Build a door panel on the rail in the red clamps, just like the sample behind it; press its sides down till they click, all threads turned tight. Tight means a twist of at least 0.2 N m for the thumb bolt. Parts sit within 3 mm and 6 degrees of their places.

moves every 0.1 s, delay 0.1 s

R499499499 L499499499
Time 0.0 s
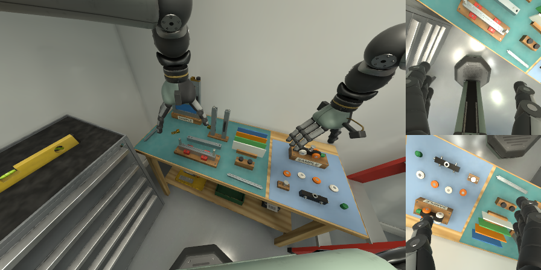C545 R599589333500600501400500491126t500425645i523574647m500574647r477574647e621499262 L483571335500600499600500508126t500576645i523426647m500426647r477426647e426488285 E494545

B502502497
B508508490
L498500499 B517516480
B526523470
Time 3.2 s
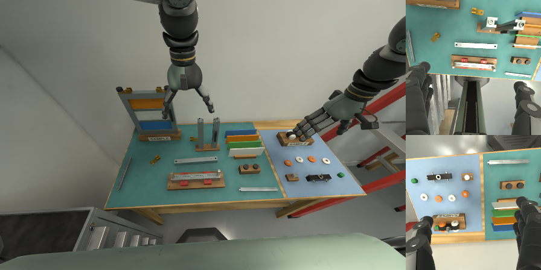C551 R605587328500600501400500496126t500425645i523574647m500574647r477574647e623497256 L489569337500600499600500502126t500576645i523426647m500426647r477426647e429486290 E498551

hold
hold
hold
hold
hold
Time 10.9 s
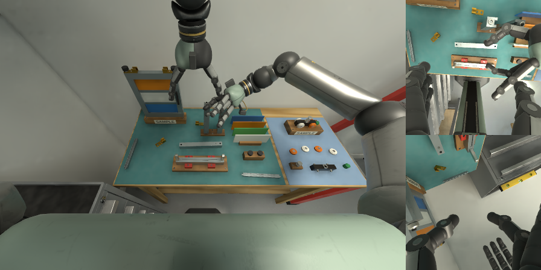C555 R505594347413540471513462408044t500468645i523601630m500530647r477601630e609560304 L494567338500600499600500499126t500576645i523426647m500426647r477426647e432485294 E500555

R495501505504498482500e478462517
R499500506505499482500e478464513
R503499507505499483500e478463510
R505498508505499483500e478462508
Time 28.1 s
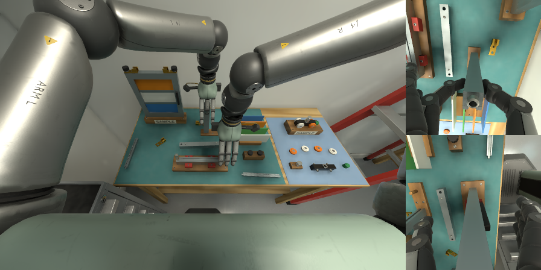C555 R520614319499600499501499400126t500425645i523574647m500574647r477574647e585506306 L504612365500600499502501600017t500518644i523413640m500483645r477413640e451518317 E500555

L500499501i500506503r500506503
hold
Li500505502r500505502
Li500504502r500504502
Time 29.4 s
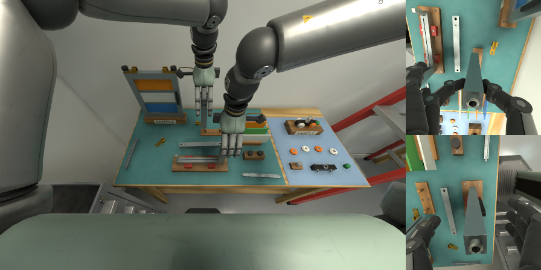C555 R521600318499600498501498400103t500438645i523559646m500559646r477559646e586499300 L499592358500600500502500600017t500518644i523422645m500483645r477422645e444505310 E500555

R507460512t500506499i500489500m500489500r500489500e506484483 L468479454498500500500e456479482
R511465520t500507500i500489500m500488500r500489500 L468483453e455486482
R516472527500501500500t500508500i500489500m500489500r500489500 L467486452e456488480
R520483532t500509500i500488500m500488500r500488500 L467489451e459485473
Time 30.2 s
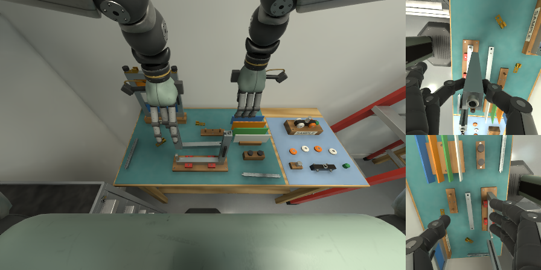C555 R535583341499600498501498400059t500455645i523532647m500532647r477532647e591492293 L473581320500600498502502600017t500518644i523422645m500483645r477422645e407490291 E500555

R521520534501501500500t500510500i500488500m500488500r500488500 L496516493
R521523533t500511500i500490500m500490500r500490500 L500511498
R520524531t500512500i500495500m500495500r500495500
R518525528502500499500t500512500i500496500m500496500r500496500e497522518
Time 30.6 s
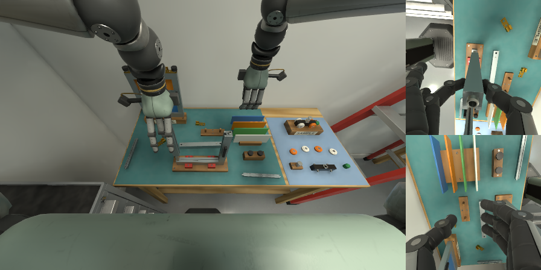C555 R544592356499600499500499400035t500466645i523519647m500519647r477519647e590498298 L470586317500600497502503600017t500518644i523422645m500483645r477422645e403493291 E500555

R517527528t500512500e497525518
R517529528t500506500i500499500m500499500r500499500e497529519
R516530527t500507498i500495499m500495499r500495499e496530519
R516532525501501500500t500502500i500499500m500499500r500499500
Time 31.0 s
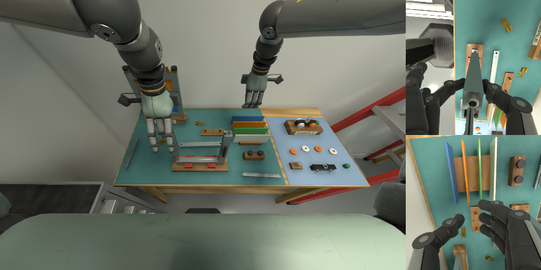C555 R553604369500600500500500400021t500477645i523516647m500516647r477516647e589508305 L471586317500600497502503600017t500518644i523422645m500483645r477422645e403493291 E500555

R515533524t500504500e493530516
R513534522t500507498i500498499m500498499r500498499e492533516
R511534519t500517493i500492497m500492497r500492497e491532514
R508531513t500501500i500501500m500502500r500501500e493529511
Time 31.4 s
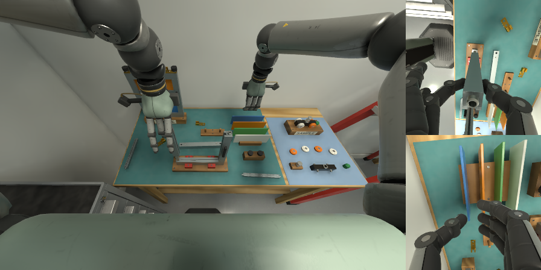C555 R558618378500600500499500400016t500481644i523515646m500514646r477515646e586521312 L470586317500600497502503600017t500518644i523422645m500483645r477422645e403493291 E500555

R505527507t500497502m500504501e496526508
R502521503
R500514500i500503501r500503501
R499507499 Lm500541473
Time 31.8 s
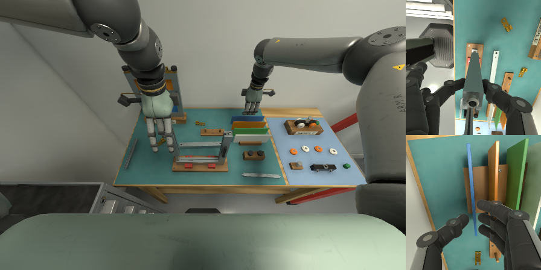C555 R561631383500600500499500400014t500483644i523515646m500515646r477515646e585531316 L470586317500600497502503600017t500518644i523422645m500483645r477422645e402493291 E500555

hold
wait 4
L500499498
hold
L500499498
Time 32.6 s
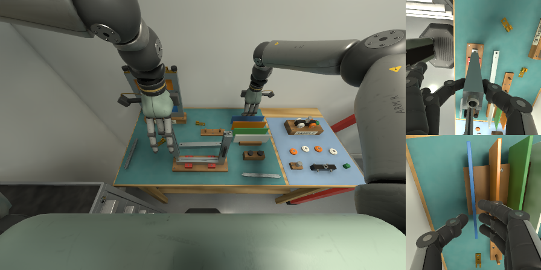C555 R561632383500600501499501400015t500483645i523516646m500516646r477516646e585533316 L470586317500600497502503600017t500518644i523422645m500483645r477422645e403493291 E500555

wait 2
R500512498 L501500499
R500523497500500501500 L501501500
R500525497e502523503 L501502500
R501517499e499521503 L500504499
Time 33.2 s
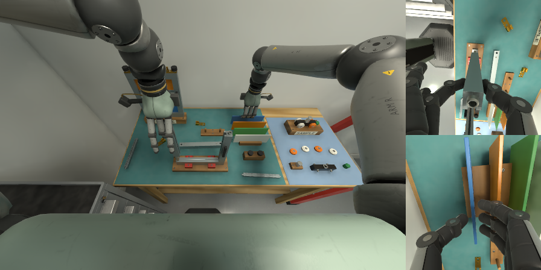C555 R561637383500600501499501400015t500483645i523516646m500516646r477516646e585536317 L471586317500600497502503600017t500518644i523422645m500483645r477422645e403493292 E500555

R501509498e498511502 L500505498
L499504498
L499504499500500500500
L500505499
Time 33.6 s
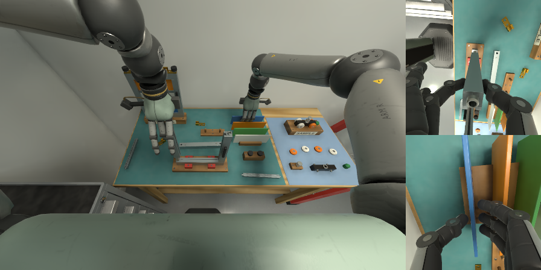C555 R561643382500600500499500400015t500483645i523516646m500516646r477516646e585541317 L471589316500600497502503600017t500518644i523422645m500483645r477422645e403494292 E500555

hold
L500501499
hold
hold
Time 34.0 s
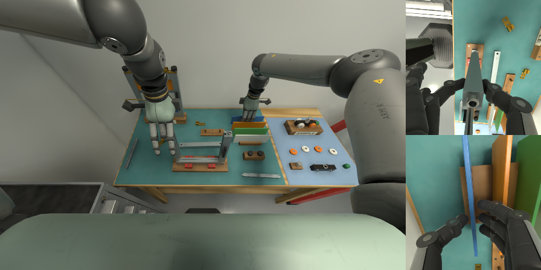C555 R561642382500600501499501400015t500483645i523516646m500516646r477516646e585541317 L471591317500600497502503600017t500518644i523422645m500483645r477422645e403495293 E500555

hold
hold
Rt500503500i500497500m500497500r500497500 L500508499t500474487m500540475
Rt500504500i500495500m500496500r500495500 L500517499t500475488m500539476
Rt500505500m500495500 L500518499t500476489m500538477e504508508
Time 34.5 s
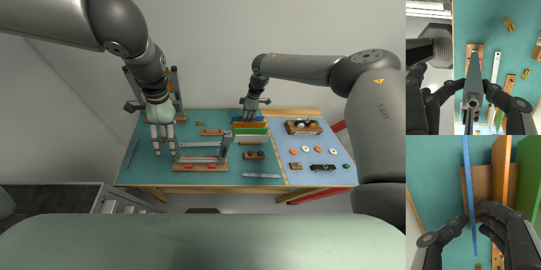C555 R561642382500600501499501400014t500484645i523515647m500515646r477515647e585541317 L471594317500600497502503600017t500518644i523422645m500483645r477422645e403496294 E500555

Rt500504500i500495500m500495500r500495500 L499515499m500537478e504506506
Rt500504500i500495500m500495500r500495500 L499512498
Rt500504500i500495500m500495500r500495500 L500509498
Rt500499500i500495500m500495500r500495500 L500504498
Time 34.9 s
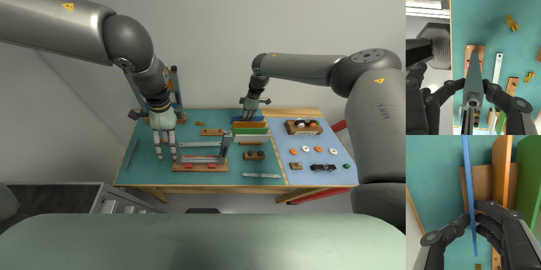C555 R561642382500600501499501400004t500488645i523509647m500509647r477509647e586541317 L471600317500600497502503600017t500518644i523422645m500483645r477422645e404499297 E500555

Rt500501499i500499499m500499499r500499499
Rt500511495i500495497m500496497r500495497 Lt500477490m500536479
Rt500522490i500491496m500492496r500491496
Rt500526485i500488494m500488494r500488494 L500500499t500481492m500529486
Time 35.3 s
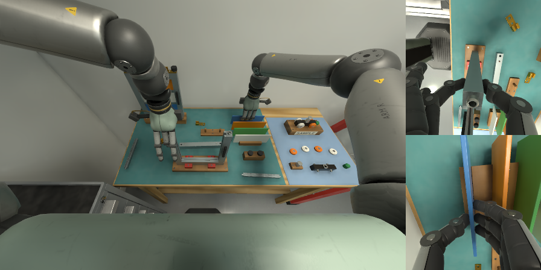C555 R561642382500600501499501400003t500487645i523508646m500508646r477508646e585541317 L471601317500600497502503600017t500518644i523422645m500483645r477422645e404499298 E500555

Rt500524486i500487494r500487494 Lt500489497i500501500m500524491r500501500
Rm500487495 Lt500511506i500502501m500500502r500502501
Rt500523487 Lt500540506i500503501m500470507r500503501
Ri500486494 Lt500552501i500503501m500451503r500503501
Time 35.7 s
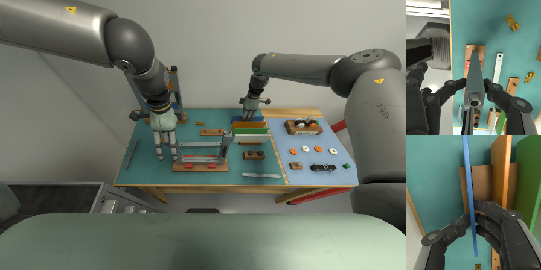C555 R561642382500600501499501400000t500490644i523508646m500508646r477508646e585541317 L471600317500600497502503600023t500524647i523423646m500483647r477423646e404499298 E500555

Lt500546496m500450499
Lt500526494m500469495
Lt500513495m500483495
Lt500507497
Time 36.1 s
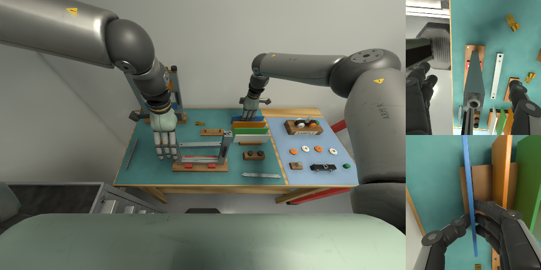C555 R561642382500600501499501400000t500490644i523508646m500508646r477508646e585541317 L471601317500600497502503600121t500570647i523426646m500432649r477426646e404499298 E500555

hold
L500501499t500503499
L499510499
L499521499
